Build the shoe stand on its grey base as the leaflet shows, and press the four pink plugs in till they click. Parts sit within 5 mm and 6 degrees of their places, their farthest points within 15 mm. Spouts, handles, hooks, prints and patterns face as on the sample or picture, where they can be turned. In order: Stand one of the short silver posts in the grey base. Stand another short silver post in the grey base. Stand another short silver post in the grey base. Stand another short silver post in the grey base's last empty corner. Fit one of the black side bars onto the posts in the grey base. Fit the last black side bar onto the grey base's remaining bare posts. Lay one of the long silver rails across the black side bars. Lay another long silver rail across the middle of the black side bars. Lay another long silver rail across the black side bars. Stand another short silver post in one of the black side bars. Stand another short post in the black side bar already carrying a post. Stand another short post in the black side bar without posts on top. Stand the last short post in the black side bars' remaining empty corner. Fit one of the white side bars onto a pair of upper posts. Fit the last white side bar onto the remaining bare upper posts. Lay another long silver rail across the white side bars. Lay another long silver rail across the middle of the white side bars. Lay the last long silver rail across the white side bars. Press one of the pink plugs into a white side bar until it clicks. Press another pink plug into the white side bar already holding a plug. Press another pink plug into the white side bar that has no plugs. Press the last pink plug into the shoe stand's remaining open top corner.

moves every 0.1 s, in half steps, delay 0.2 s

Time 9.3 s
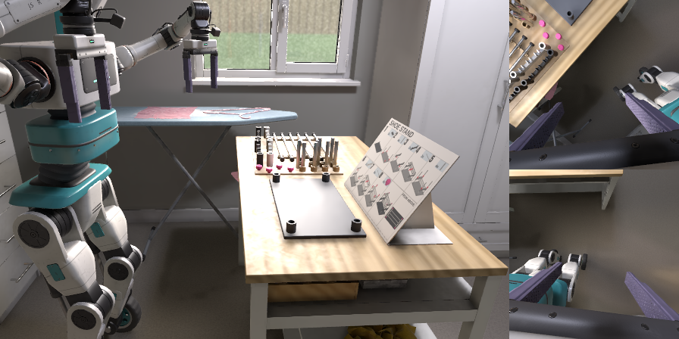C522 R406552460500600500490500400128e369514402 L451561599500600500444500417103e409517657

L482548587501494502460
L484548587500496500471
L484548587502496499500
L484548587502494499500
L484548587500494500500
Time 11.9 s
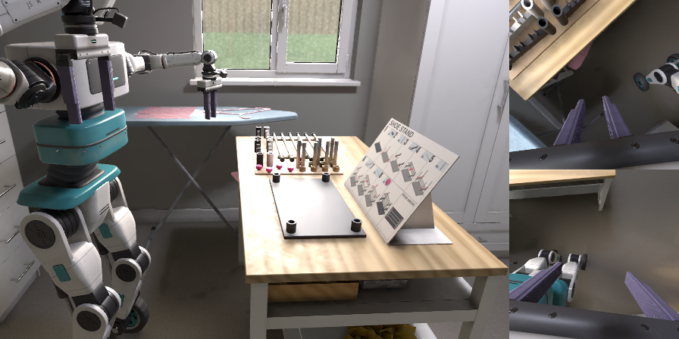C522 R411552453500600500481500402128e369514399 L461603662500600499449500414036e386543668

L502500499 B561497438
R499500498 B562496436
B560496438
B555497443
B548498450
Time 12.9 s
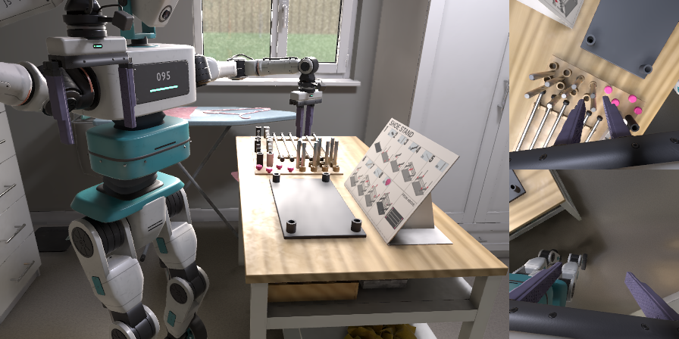C522 R427552420500600500446500416128e367514386 L551603595499600500420499439036e485542629

hold
hold
hold
hold
hold
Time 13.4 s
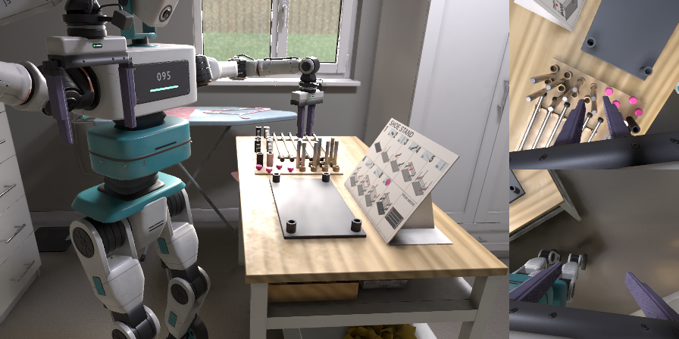C522 R427552420500600500446500416128e367514386 L551603596500600500421500439036e484543630

L502518499
L502540499
L502552499
L500554500
L500544500
L500532500
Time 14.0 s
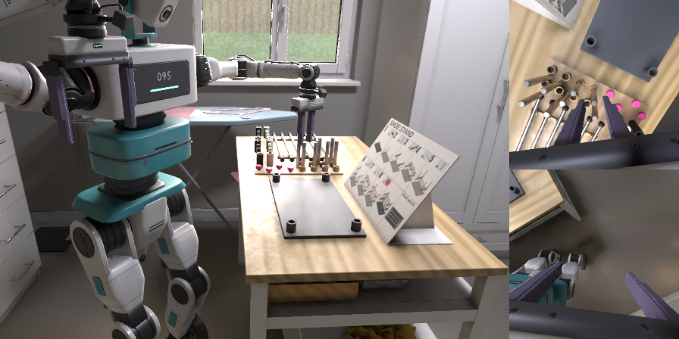C522 R427552420500600500446500416128e367514386 L551612596499600500421499439036e484542630

L500516500
L500506500
hold
L499500498499500498464
hold
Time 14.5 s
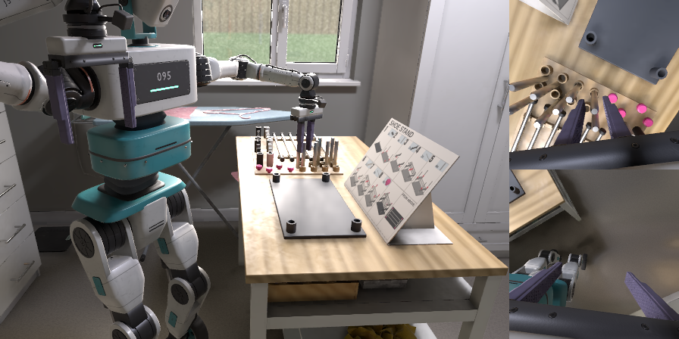C522 R427552420500600500446500416128e367514386 L551618596500600500421500439036e484542629

L500500500
hold
hold
hold
hold
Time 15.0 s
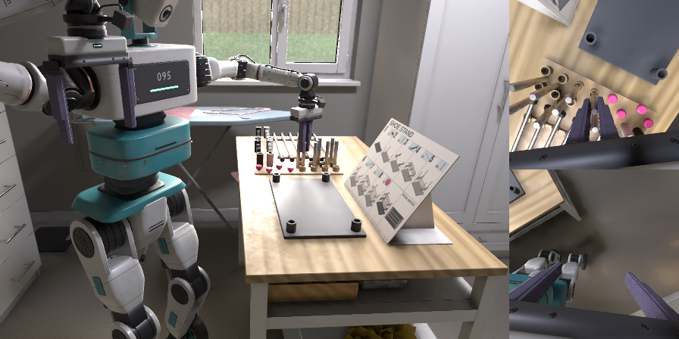C522 R427552420500600500446500416128e367514386 L551618596500600499421500439014e484542630

hold
L500474500
L501446497
L505432474
L509434449
L518454421
L521476403
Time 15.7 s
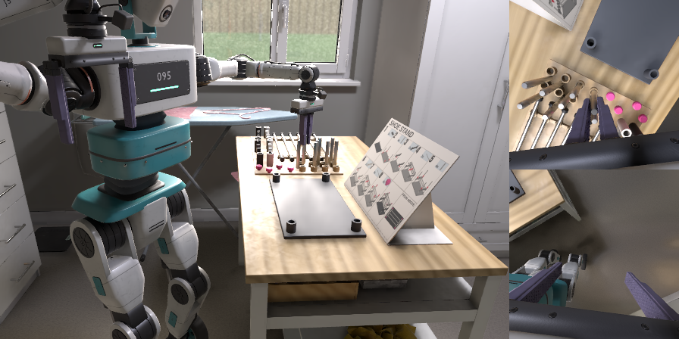C522 R427552421500600500446500416128e367514386 L552606592501600499421500439014e487541628

L521490394
L521496394500500500500
L522498396
L522498396e564476439
L521500394e563474431
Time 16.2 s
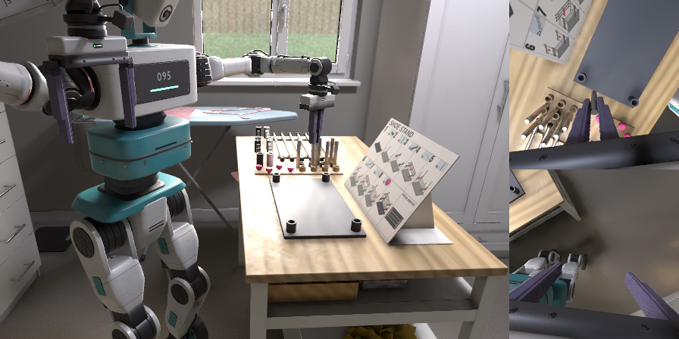C522 R427552420500600500446500416128e367514386 L557601565500600501421500439014e506536616

L521500394e558478426
L522498396e551482425
L522498396
L520500397
L520500397
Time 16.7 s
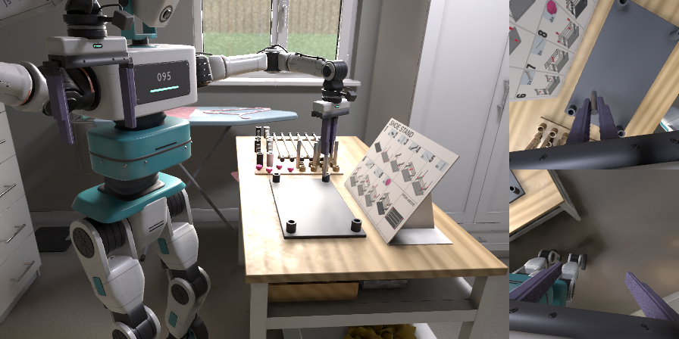C522 R427552420500600500446500416128e367514386 L563601535500600500421500439014e522530594

L522502396
L522504396
L521504394
L522504396e511502394
L521506398e502500389
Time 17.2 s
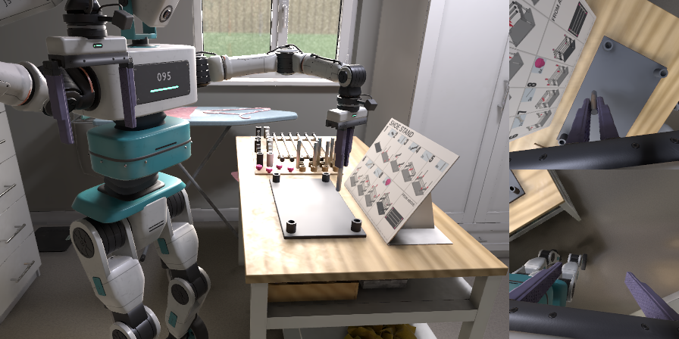C522 R427552420500600500446500416128e367514386 L569601506499600500421500439014e530530566

L522506405
L518506423
L512504445
L506502474
hold
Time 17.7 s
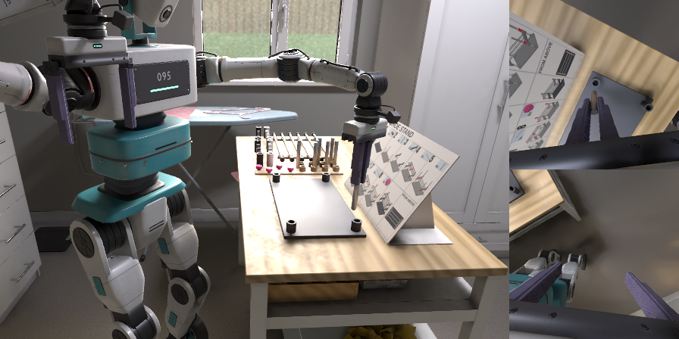C522 R427552420500600500446500416128e367514386 L574603481499600500421500439014e528532538

L503498501
hold
hold
L500516500
L500534500
